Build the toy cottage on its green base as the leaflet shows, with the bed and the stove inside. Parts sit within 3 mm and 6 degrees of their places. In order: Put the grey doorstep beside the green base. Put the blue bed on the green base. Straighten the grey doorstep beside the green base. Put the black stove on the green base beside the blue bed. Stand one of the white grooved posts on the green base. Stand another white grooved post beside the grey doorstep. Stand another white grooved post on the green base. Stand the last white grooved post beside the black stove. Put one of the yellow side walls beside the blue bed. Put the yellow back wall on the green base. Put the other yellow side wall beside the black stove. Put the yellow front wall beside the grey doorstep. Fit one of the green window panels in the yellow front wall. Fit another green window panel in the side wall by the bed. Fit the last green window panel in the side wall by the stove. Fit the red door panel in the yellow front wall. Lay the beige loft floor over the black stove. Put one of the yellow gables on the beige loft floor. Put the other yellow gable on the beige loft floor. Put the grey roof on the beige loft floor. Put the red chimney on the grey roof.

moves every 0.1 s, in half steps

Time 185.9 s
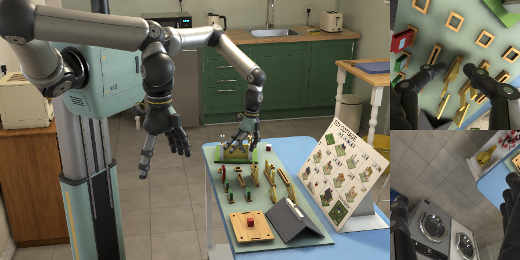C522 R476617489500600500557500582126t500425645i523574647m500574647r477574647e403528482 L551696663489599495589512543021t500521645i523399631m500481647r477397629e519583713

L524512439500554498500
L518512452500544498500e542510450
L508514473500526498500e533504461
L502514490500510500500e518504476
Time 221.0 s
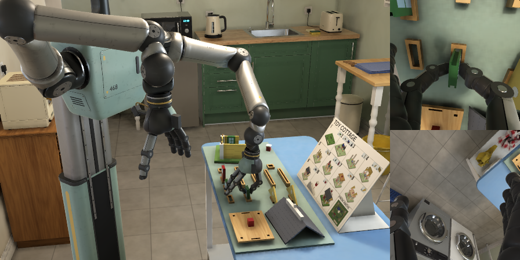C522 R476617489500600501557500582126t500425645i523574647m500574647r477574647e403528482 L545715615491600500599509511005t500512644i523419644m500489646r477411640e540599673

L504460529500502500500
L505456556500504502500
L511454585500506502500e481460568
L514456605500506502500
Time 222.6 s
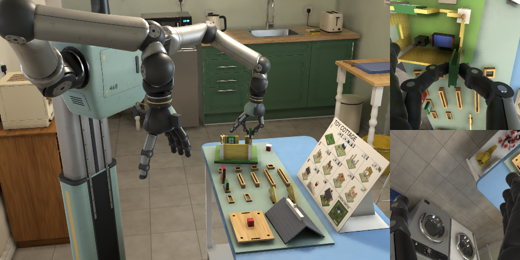C522 R476617489500600501557500582126t500425645i523574647m500574647r477574647e403528482 L558690702486599501599514490005t500512644i523422645m500489646r477411640e509579721

L501514531
L498512510
hold
L498500498500500498500
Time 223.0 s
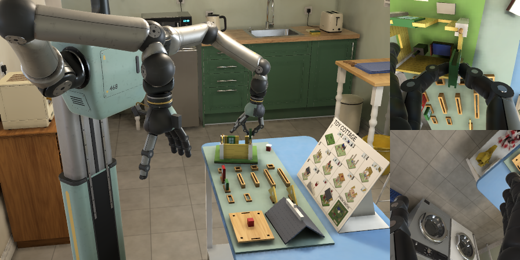C522 R476617489500600501557500582126t500425645i523574647m500574647r477574647e403528482 L558693705486599501598515490005t500512644i523422645m500489646r477411640e510580720

hold
L496498499
L496500499
L496504499
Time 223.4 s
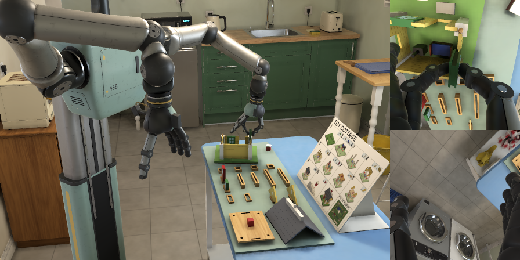C522 R476617489500600501557500582126t500425645i523574647m500574647r477574647e403528482 L558693705486599501598514490005t500512644i523422645m500489646r477411640e510580720

L498506500
L498506500
L498508500
L496508499
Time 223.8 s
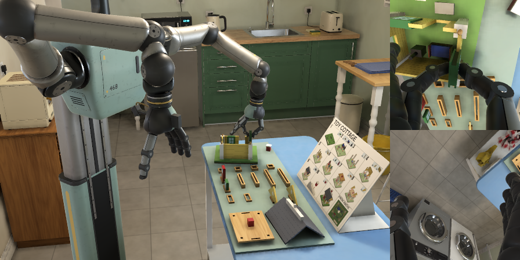C522 R476617489500600501557500582126t500425645i523574647m500574647r477574647e403528482 L558695705486599501598514490005t500512644i523422645m500489646r477411640e511580720

L496508499
L496508499
L498508500
L498508500
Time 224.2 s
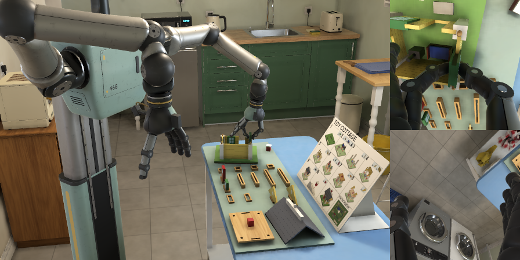C522 R476617489500600501557500582126t500425645i523574647m500574647r477574647e403528482 L558698705486599501598514490005t500512644i523422645m500489646r477411640e512581719

L498506500
L496506499
L496508499
L498508498
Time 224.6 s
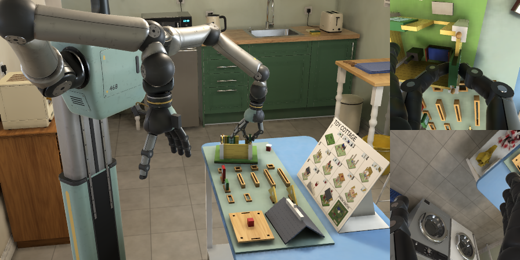C522 R476617489500600501557500582126t500425645i523574647m500574647r477574647e403528482 L558700705486599501598514490005t500512644i523422645m500489646r477411640e512581718

L498508498
L498508500
L496508501
L496508501
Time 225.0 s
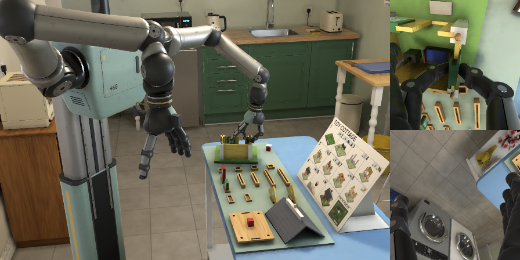C522 R476617489500600501557500582126t500425645i523574647m500574647r477574647e403528482 L558702705486599501598514490005t500512644i523422645m500489646r477411640e513582717

L498506500
L498506500
L498508500
L498508500
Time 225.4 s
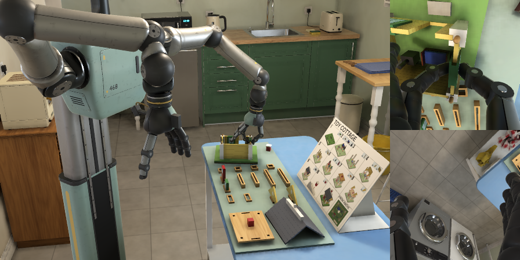C522 R476617489500600501557500582126t500425645i523574647m500574647r477574647e403528482 L558704705486599501598514490005t500512644i523422645m500489646r477411640e514582717

L496508497
L496508499
L498504500
L498500500
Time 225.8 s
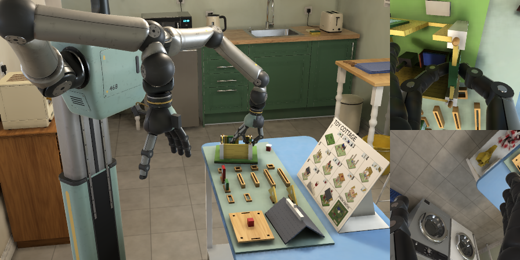C522 R476617489500600501557500582126t500425645i523574647m500574647r477574647e403528482 L558706705486599501598514490005t500512644i523422645m500489646r477411640e515583716

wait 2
L498500500t500494498m500509497
Lt500501500m500501500
Lm500499500
Lt500501500
L498498500t500501500m500500499
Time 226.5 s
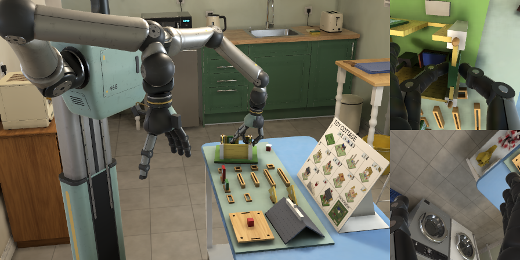C522 R476617489500600501557500582126t500425645i523574647m500574647r477574647e403528482 L558706705486599501598514490009t500514644i523422645m500487646r477411640e515583716

L498492500t500501500m500499500
L496482499t500505500i500498499m500495500r500499499
L496472499t500510500i500487493m500490500r500493495
L496460497t500509500i500483490m500492500r500490492
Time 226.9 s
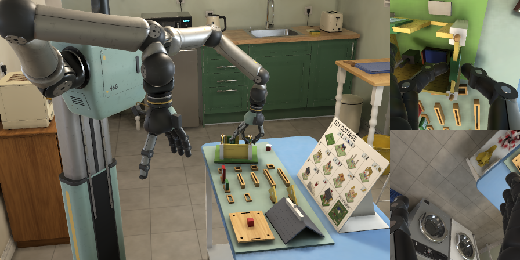C522 R476617489500600501557500582126t500425645i523574647m500574647r477574647e403528482 L558702705486599501599514490020t500519645i523416642m500481646r477408638e514582717

L493452491t500506500i500483489r500489491
L483454467500498498500i500488492r500493494
L471466441500496498500i500491493r500492493
L458478417500492498500i500494495e491502505
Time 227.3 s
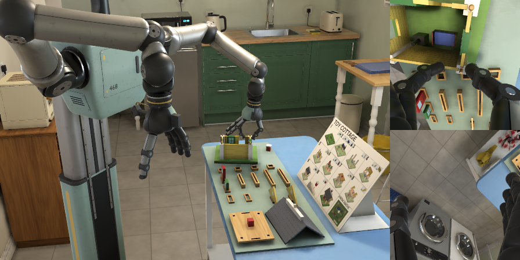C522 R476617489500600501557500582126t500425645i523574647m500574647r477574647e403528482 L554694696487599501599513492027t500523645i523400632m500478646r477401633e509579721

L451488397500490500500r500496496e501506496
L447496388500490498500r500496496
L447502388500490498500
L446508390498492500500i500499499r500496496
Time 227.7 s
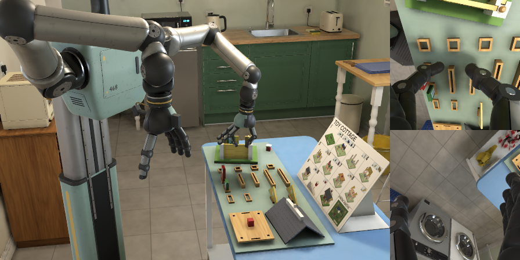C522 R476617489500600501557500582126t500425645i523574647m500574647r477574647e403528482 L544694672489599501599511500027t500523645i523398630m500478646r477401632e512581719

L446512392498492500500
L446518390500490498500e556514452
L448522393500490498500
L453526397498492498500i500498498
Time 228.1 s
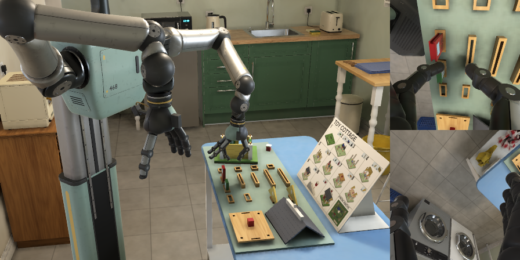C522 R476617489500600500557500582126t500425645i523574647m500574647r477574647e403528482 L533698648490600500599510506027t500523645i523399631m500478646r477401632e523584709

L452534405500492500500
L462534423500492498500r500496496
L471534443e536526439
L482530471498498500500
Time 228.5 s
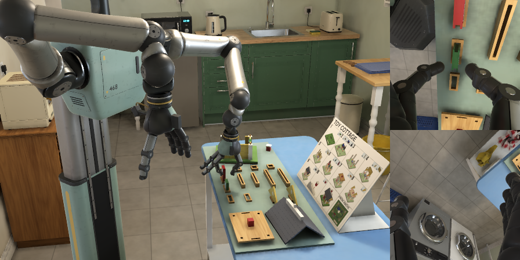C522 R476617489500600501557500582126t500425645i523574647m500574647r477574647e403528482 L526706633491600500599509511027t500523645i523399631m500478646r477401633e533591694

L493522491
L496512499r500496496
L498502502500500500500
hold
hold
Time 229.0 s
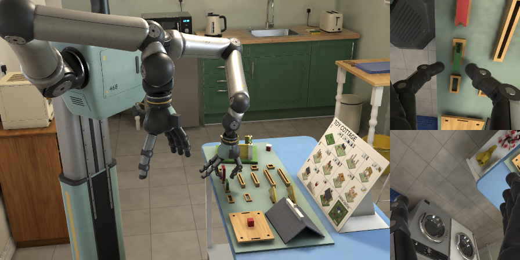C522 R476617489500600501557500582126t500425645i523574647m500574647r477574647e403528482 L525709632491600500599509511027t500523645i523399631m500478646r477402633e533592692

L498514500t500499500i500498498m500501500
L498530502t500496500m500504500
L498538502
L500534500t500496500m500504500
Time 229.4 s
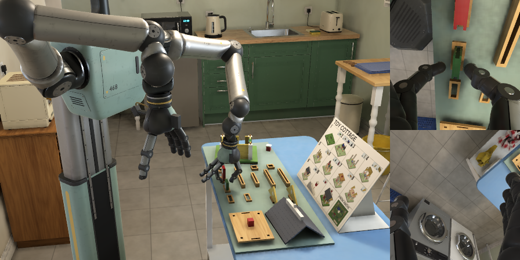C522 R476617489500600501557500582126t500425645i523574647m500574647r477574647e403528482 L525714633491600500599509511023t500521645i523400631m500480646r477402633e534595690

L498522500t500496500m500504500
L498510502t500496500m500504500
L498502500t500496500m500504500
Lt500496500m500504500
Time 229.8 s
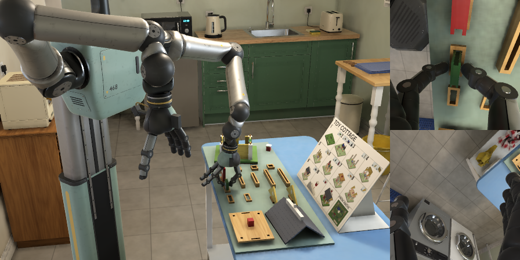C522 R476617489500600501557500582126t500425645i523574647m500574647r477574647e403528482 L525718633491600500599509511014t500517645i523400631m500485646r477402633e534597689

Lt500496500m500504500
Lt500496500m500504500
Lt500496500m500504500
Lt500498500i500498498m500503499r500496496
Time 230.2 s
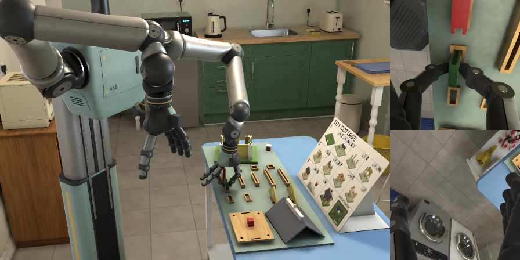C522 R476617489500600501557500582126t500425645i523574647m500574647r477574647e403528482 L525718632491600500599509511008t500514645i523400631m500488647r477402633e534597689

Lt500494497i500501500m500510495r500498498
Lt500490495i500503503m500517492r500501501
L498498502t500489494i500506505m500518491r500504503
L498486502t500488495i500506504r500505504
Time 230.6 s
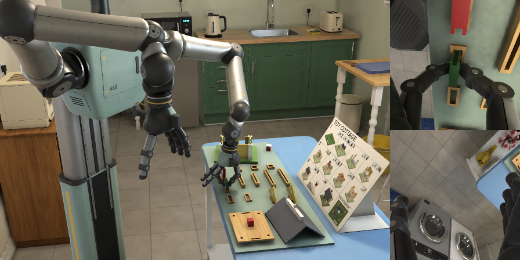C522 R476617489500600501557500582126t500425645i523574647m500574647r477574647e403528482 L525717633491600500599509511005t500513644i523404635m500489646r477405636e534597689

L498470502i500506504r500506504
L498450502i500505503m500517492r500506504
L498432512i500507504
L498422536500504500500i500507504r500505503
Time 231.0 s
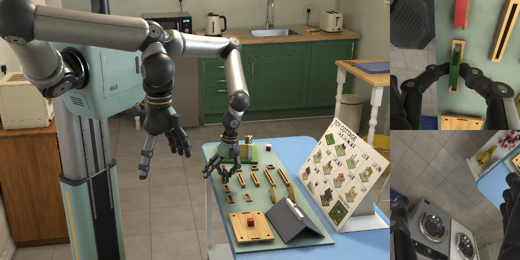C522 R476617489500600501557500582126t500425645i523574647m500574647r477574647e403528482 L526705634491600500599509511005t500512644i523412640m500489646r477411640e533592694

L498422566500506502500i500507504r500505503
L498432589500506502500i500506503
L500440603500508502500i500505502r500504502
L497452609501510504500
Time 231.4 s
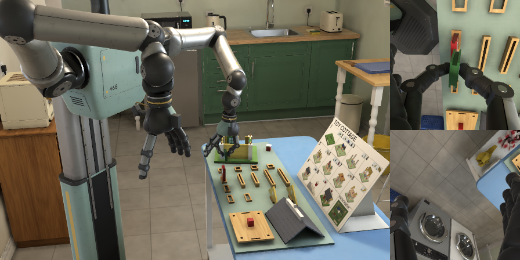C522 R476617489500600501557500582126t500425645i523574647m500574647r477574647e403528482 L526692651490600499599510506005t500512644i523419644m500489646r477415642e518583713

L498458613501510504500i500503501
L498464613500508502500i500502501r500503501e405478564
L498472613500508502500e408484554
L497480619502510502500e415488541
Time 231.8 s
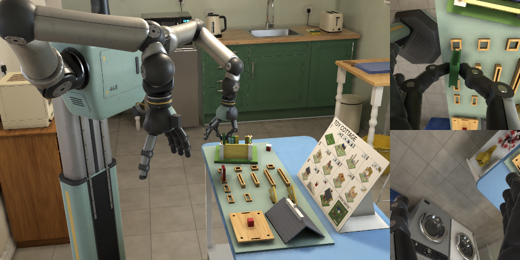C522 R476617489500600501557500582126t500425645i523574647m500574647r477574647e403528482 L526684679488599500599512498005t500512644i523422645m500489646r477420644e497577728

L500488617502510502500r500503501e429490529
L498502613502510502500
L498514605502508502500
L497528583502506502500
